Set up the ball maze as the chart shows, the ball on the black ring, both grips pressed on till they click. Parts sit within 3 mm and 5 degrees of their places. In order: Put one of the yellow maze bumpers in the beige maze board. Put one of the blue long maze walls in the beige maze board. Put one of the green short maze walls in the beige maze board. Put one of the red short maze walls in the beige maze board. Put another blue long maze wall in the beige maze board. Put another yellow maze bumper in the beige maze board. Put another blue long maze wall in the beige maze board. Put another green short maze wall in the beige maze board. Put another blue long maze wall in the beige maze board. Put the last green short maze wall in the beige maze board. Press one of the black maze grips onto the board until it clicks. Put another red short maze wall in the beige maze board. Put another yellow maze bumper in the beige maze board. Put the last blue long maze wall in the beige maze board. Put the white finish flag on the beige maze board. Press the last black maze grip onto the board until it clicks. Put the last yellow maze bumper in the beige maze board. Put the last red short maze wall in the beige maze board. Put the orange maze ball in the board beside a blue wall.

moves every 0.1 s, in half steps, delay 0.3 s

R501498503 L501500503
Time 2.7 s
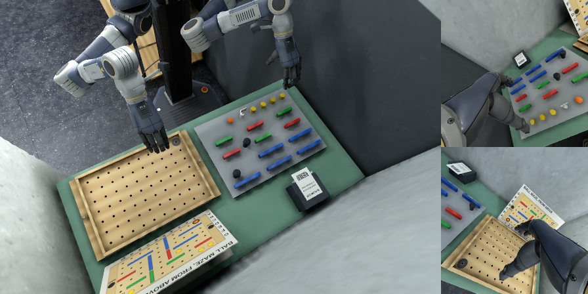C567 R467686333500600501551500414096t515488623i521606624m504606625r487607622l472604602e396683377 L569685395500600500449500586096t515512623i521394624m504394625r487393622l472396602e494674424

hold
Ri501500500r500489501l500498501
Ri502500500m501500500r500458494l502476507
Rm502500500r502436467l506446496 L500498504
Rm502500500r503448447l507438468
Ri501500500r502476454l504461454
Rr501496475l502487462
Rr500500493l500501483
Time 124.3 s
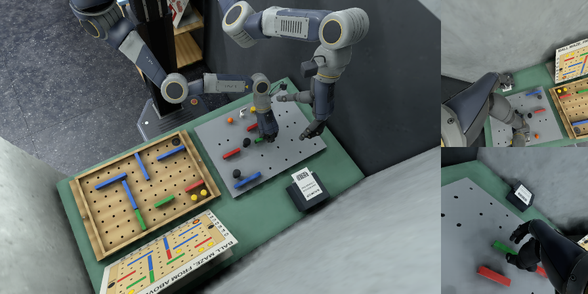C567 R570740362500600500549500413029t515525625i523569626m506569625r490540566l479540560e477688378 L561643327460591510442466573096t515512623i521394624m504394625r487393622l472396602e527630392

hold
R497500501
hold
hold
hold
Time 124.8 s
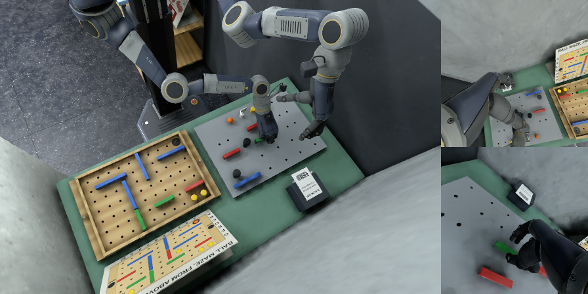C567 R570741362500600500549500413029t515525625i523569626m506569625r490540566l479540560e477689378 L561643327460591510442466573096t515512623i521394624m504394625r487393622l472396602e527630392

hold
hold
R496498500
hold
R496498500
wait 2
R497514501500498500500t500505500i500494500m500496500
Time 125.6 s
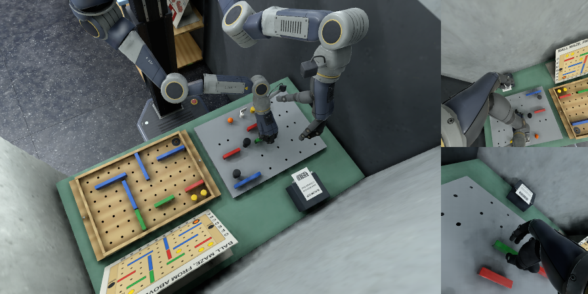C567 R569741362500600500549500413029t515525625i523569626m506569625r490540566l479540560e477689378 L561643327460591510442466573096t515512623i521394624m504394625r487393622l472396602e527630392

R497530501t500506500m500495500
R497530501i500493500m500495500
R497522501t500505500i500493500m500495500
R497514501t500505500i500493500m500495500
R497506501t500505500i500493500m500495500
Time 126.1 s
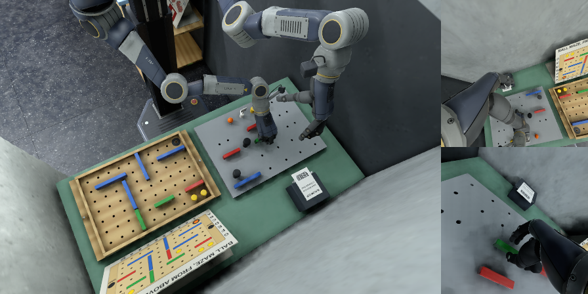C567 R569745362500600500550500413020t515529625i523564626m506565625r490540566l479540560e476690379 L561643327460591510442466573096t515512623i521394624m504394625r487393622l472396602e527630392

Rt499500500i500498499m500494500
R499500502m500494500
Rt500506498i499494498m500498499
Rt501515496i499491498m499497498r500501498l500500498
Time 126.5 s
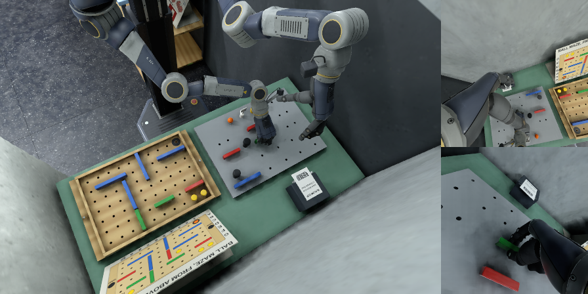C567 R569748361500600500550500413012t515532625i524558627m506560626r490540566l479540560e476690380 L561643327460591510442466573096t515512623i521394624m504394625r487393622l472396602e527630392

Rt502522493i498489497m499495496r500500497
Rt503522493i498488496m499492496l501500497
R496494503r500500497
R497488501r500500497l501501498
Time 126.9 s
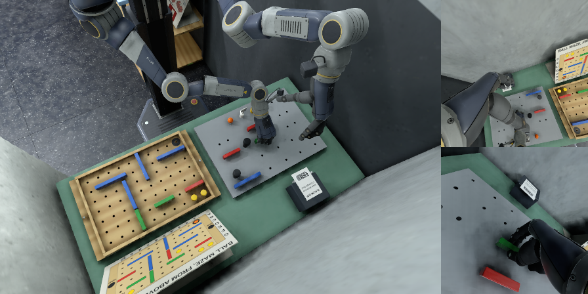C567 R569748361500600500550500413010t515533625i524557626m506558626r490540565l478540559e477690380 L561643327460591510442466573096t515512623i521394624m504394625r487393622l472396602e527630392

R496478500l501500498
R496464500i496487495r500500497l500500498
R494450499
R487436494m500492496r500501497l500500498e496486476
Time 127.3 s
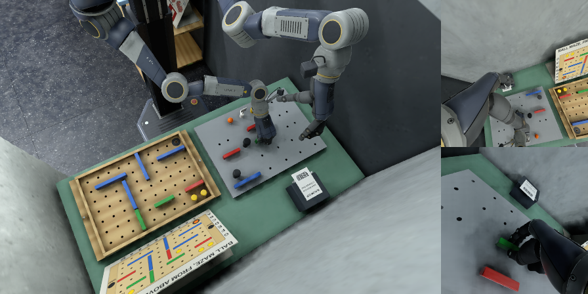C567 R569747361500600500550500413009t515534625i525557626m506558625r490540561l479540556e476690379 L561643327460591510442466573096t515512623i521394624m504394625r487393622l472396602e527630392

R473434483e484492464
R449440467l500501498
R426458454r499501498
R412480443
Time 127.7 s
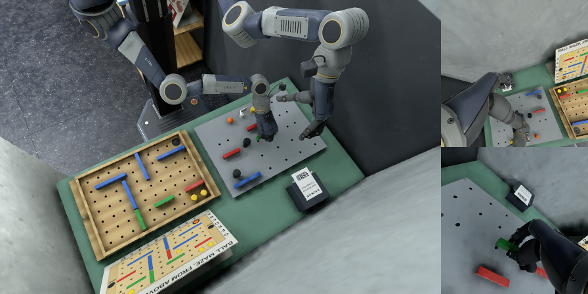C567 R568735361500600500550500413009t515534625i524557626m506558625r491540558l479540553e474689374 L561643327459591510442466573096t515512623i521394624m504394625r487393622l472396602e527630392

R405494438
R404500437r500502499l500501499
R405500438e419528475
R407500439
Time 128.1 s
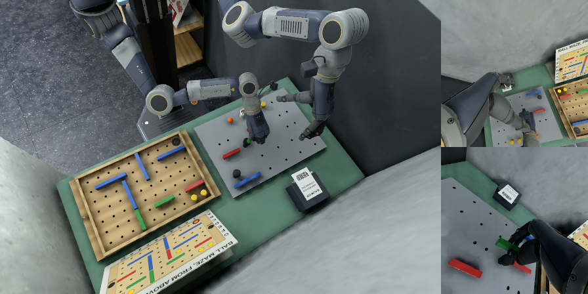C567 R552728350501600500550500413009t515534625i524557626m507558625r490541556l478541552e459696365 L561643327460591510442466573096t515512623i521394624m504394625r487393622l472396602e527630392

R407500439
R405500438
R405498438e429518500
R407498439e433514502
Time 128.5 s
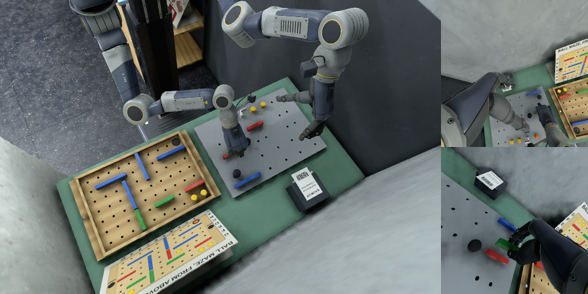C567 R531728336501600500550500413009t515534625i524557626m507558625r490543556l478542551e440703362 L560643327460591510442466573096t515512623i521394624m504394625r487393622l472396602e527630392

R406500440e437514508
R407498439
R407498439
R407498439
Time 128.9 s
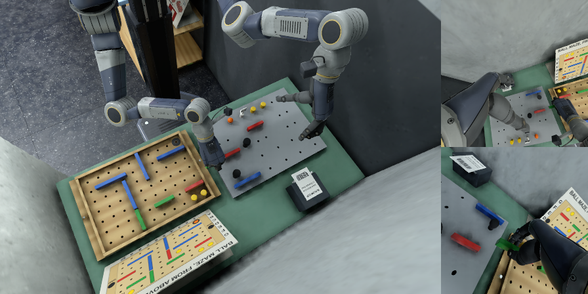C567 R511728322500600500550500413009t515534625i524557626m507558625r490543556l478542551e425708363 L560643327460591510442466573096t515512623i521394624m504394625r487393622l472396602e527630392

R407500439499500502500t505520492
R407500439e456496504
R406500440e456492499
R405498440
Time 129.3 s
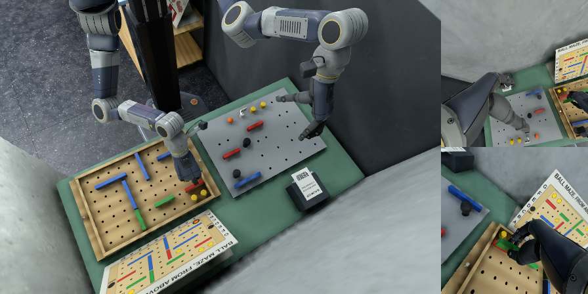C567 R490728308500600500550500413009t515534625i524557626m507558625r490543556l478542551e414710367 L560643327460591510442466573096t515512623i521394624m504394625r487393622l472396602e527630392

R407498439
R407502439
R406506440
R408508441
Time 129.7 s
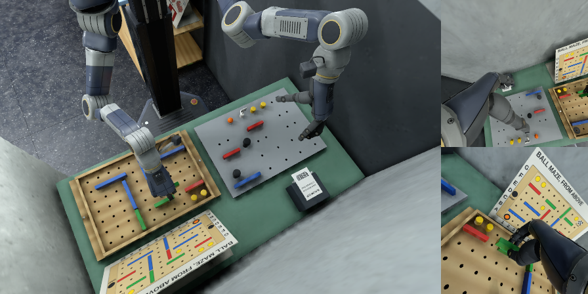C567 R470728294500600500550500413009t515534624i524557626m507558625r490543556l478542551e405708367 L560643327460591510442466573096t515512623i521394624m504394625r487393622l472396602e527630392

R411512440e472476485
R411518440
R420526449
R440532463
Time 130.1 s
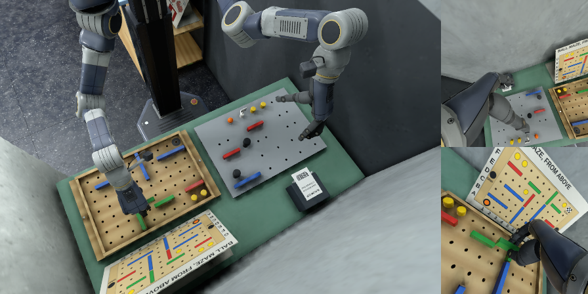C567 R449730280500600500550500413009t515534624i524557626m507558625r490543556l478542551e399705366 L560643327460591510441466573096t515512623i521394624m504394625r487393622l472396602e527630392

R464532478
R484528492
R496518500
R501508503
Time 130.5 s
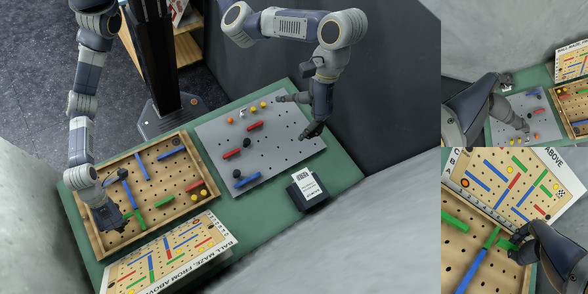C567 R434737270500600500550500413009t515534624i524557626m507558625r490543556l478542551e397702364 L560643327460591510441466573096t515512623i521394624m504394625r487393622l472396602e527630392

hold
hold
R501498503
hold
